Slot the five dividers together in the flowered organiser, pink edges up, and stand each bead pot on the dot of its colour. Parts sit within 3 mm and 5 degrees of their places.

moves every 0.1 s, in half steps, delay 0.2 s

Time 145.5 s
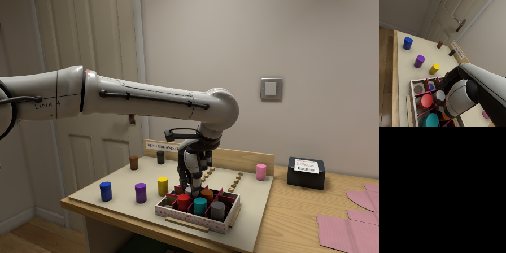C513 R497584408500600501465499594025t521543676i534590678m508588678r485561580l469559572e423511329

Rt500499500i500501500m500501500
Rt500499500i500502500m500502500
Rt500499500i500503500m500502500
Rt500498500i500503500m500503500
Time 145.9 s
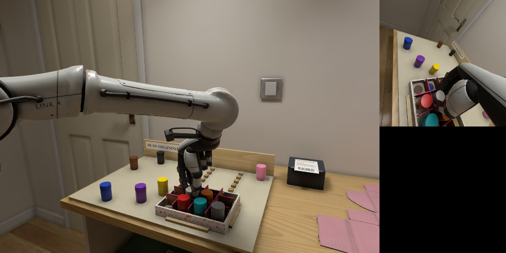C513 R497584408500600500465500594029t521540676i534591678m508590678r485561580l469559572e423511329

Rt500495500i500506500m500507500r500497504l501498504
Rt500494500i500506500r501496505l500498504
Ri500505500m500503500r500498509l501497508
R499496497t501492501i499506501m500503500r500500506l500499505
R498478499t501489501i499507501m501504500r500500504l501500504
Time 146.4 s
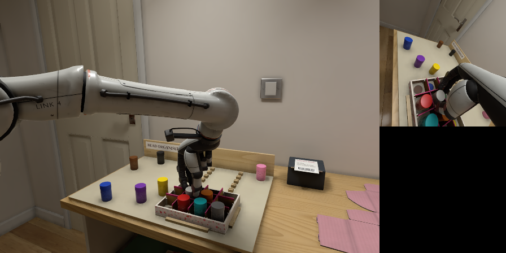C513 R497584408500600500465500594036t521539676i534597677m508596678r486558584l469557576e423511329

R494460506t501493500i500503500r500500503l501500502
R472462531t500499500i501499500m500502500r500500503l501500502
R450474559t500503500r500500503l500500502
R435488577l500500502
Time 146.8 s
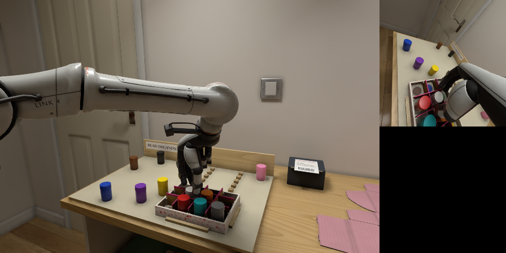C513 R496579409500600500465500594051t522529676i533602678m509600678r486558591l470556582e422511329

R432496580t500502500r500499502
R429500581l501499501
R427498582
R429498583
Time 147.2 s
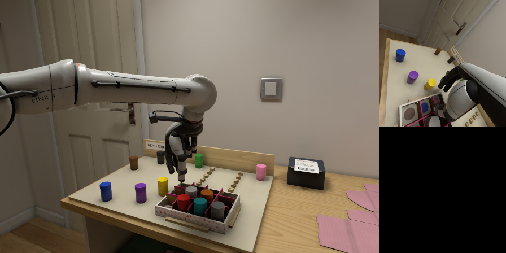C513 R482577426500600499465501594047t522532677i534601678m509601678r486557594l469556584e418510332

R430498584
R428500585
R429500581
R429500581
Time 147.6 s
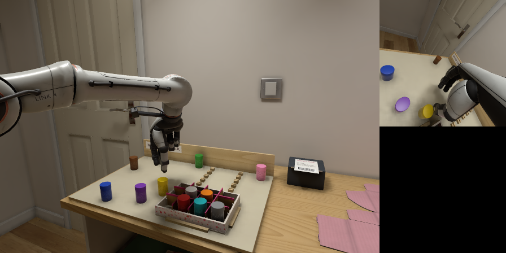C513 R467577444501600499465502594047t522532677i534601678m509601678r486557594l470555584e417511337

R430498584
R430498584
R429498583
R431500582
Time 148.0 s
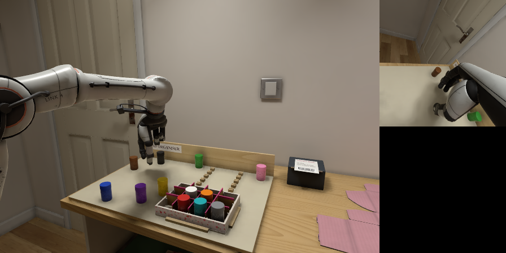C513 R451577462500600499465502594047t522532677i534601678m509601678r486557594l470555584e417513345

R435500577
R449504561
R465508539
R483506517
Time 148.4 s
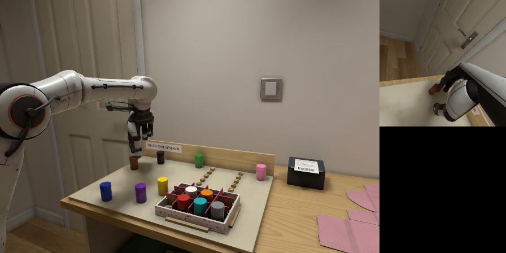C513 R437577480501600499465502594047t522532677i534601678m509601678r486557594l470555584e416517355

R496502505
hold
hold
hold
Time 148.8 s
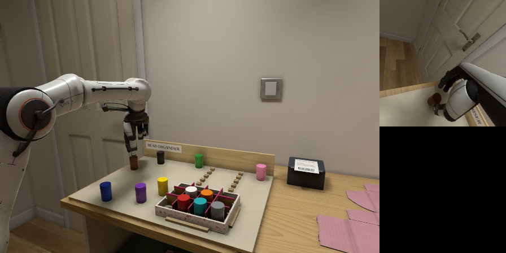C513 R433579484501600499465501594047t522532677i534601678m509601678r486557594l470555584e416518357

hold
hold
R501512496t500505500i500494500m500495500
R501526496
R501532498i500494500m500495500
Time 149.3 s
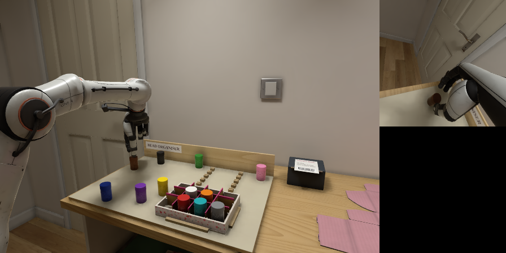C513 R433580483500600500465500594045t522533677i534599678m509599678r486557594l470555584e416518356

R501526498t499504500i500494500m500495500
R501512498t499504500i500494500m500495500
Rt500504500i500494500m500495500
Rt500504500i500493500m500495500
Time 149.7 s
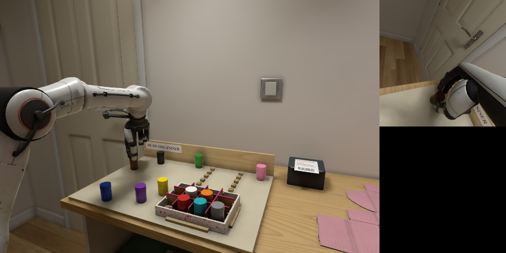C513 R433585483500600500465500594031t521539677i534591678m509592678r486557594l470555584e416518356

Rt500499500i499499499m500495500
Rt501507498i499495498m500498499
Rt502521494i498490496m500493496r500501497l500501497
Rt503533490i498485495m500488494r500500496l501500496
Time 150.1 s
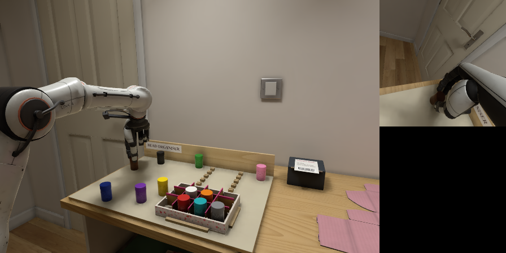C513 R433585483500600500465500594028t521538677i534588678m509588678r486557594l470555584e416518356

Rt503530490i497484495r500500496l501501496
Rt503529491r500500496l501501496
Rm499487495r500500496
R501494496r500501496l500501497
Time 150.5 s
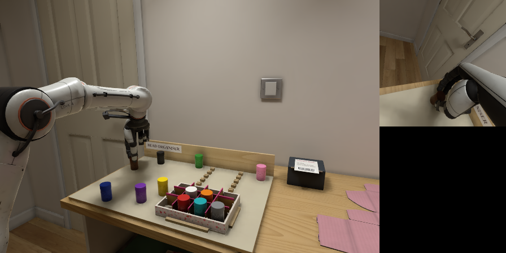C513 R433585483500600500465500594025t521542676i534587678m509589677r486557589l470556579e416518356

R503472492r500501496l500501497
R507446486
R520430462t504531490i497484495m499487494r500501496l500501497
R534432438t504532489i497483494m499486494l500501497
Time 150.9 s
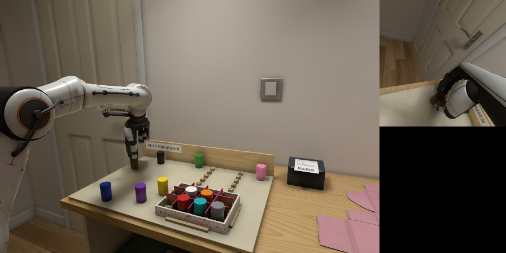C513 R434580482500600500465500594025t521542676i534587678m509588677r486558584l470558576e415517355

R545444420t504534488i497482493m499485493r499501497
R551462410499500502500i497482494r499502498l500501499
R552478406
R552486406
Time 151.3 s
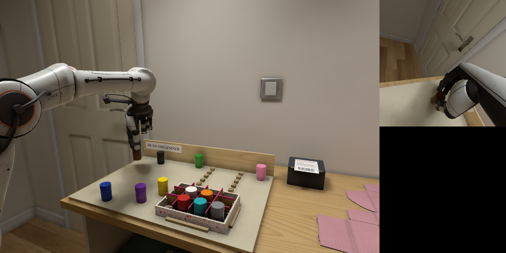C513 R443568466500600501465499594025t521542676i534587678m508588677r486559580l469559573e415512343

R553492404m500485494r500502499
R553496402
R553500404
R555500403
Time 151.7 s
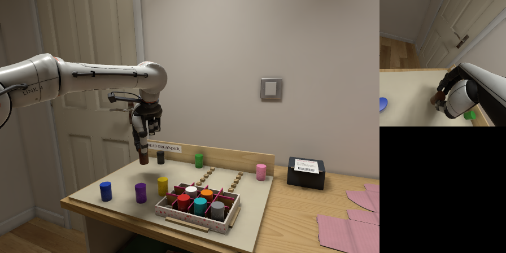C513 R455566446500600502465498594025t521542676i534588678m508589677r486561580l469560573e412509332

R553500404
R556500401
R555500403
R555502403
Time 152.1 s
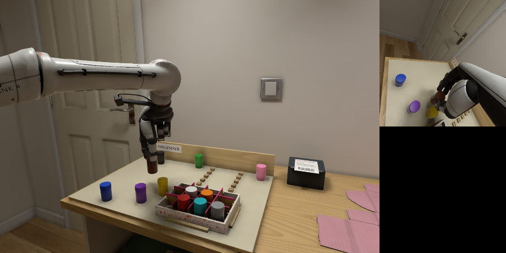C513 R466566426500600502465498594025t521542676i534588678m508589678r486561579l469560572e408508324

R552508406
R548516413
R534536440
R517554470
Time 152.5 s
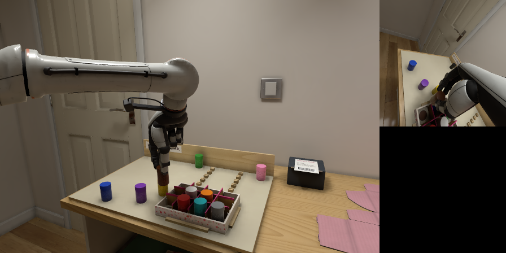C513 R478568406500600502465498594025t521542676i534588678m508589678r486561579l469560572e407508321

R506560489
R501558496t503530490i497483494m500486494
R498546499t504531490i497482494
R498530499t504533488m499485493
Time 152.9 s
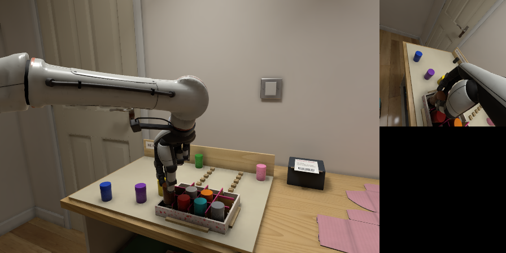C513 R480580402500600501465499594025t521542676i534588678m509589678r486561579l469560572e408508321

R499514497
Rt503527492i498485495m500488495l500500499
Rt503525493i498486496m500489496
Rt503523493i498487496m500490496
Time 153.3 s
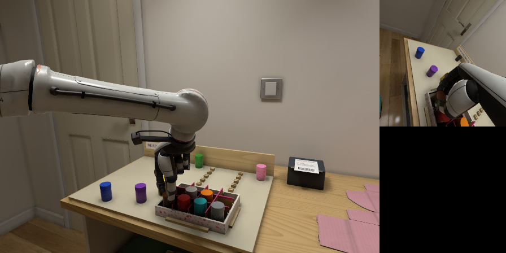C513 R480584402500600500465499594025t521542676i534587678m508588677r486561579l469560572e408508321

R500502500t503527491i497485495m499488495l501500500
Rt504530490i497484494m500486494
Rt504534488i496482493m500485493
Ri496482494
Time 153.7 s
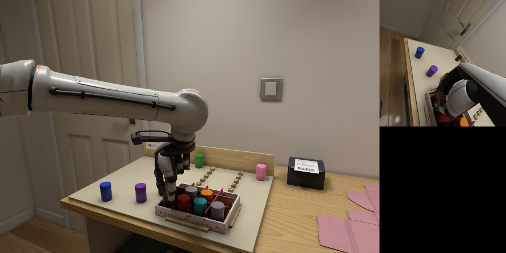C513 R480584402500600500465499594025t521542676i534587678m508588677r486561579l469560572e408508321

Rt503526492i497487496m499488495
Rt501509498i500495499m500496499
R501500498498500499500t500499500i501500500m500501500
Rt500499500i500501500m500501500
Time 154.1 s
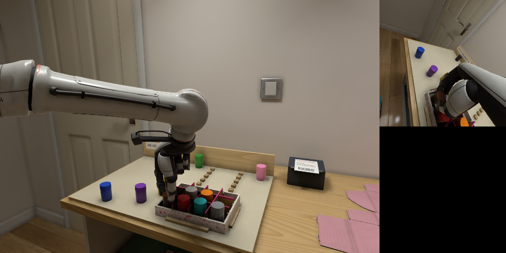C513 R480584402500600500465500594025t521541676i534587678m509589677r486561579l469560572e408508321

R498502499500500500500t500499500i500502500m500502500
R498502499502500501500t500498500i500502500m500502500
Rt500495500i500507500m500506500r500499502l500499502
Rt501495500i499507500
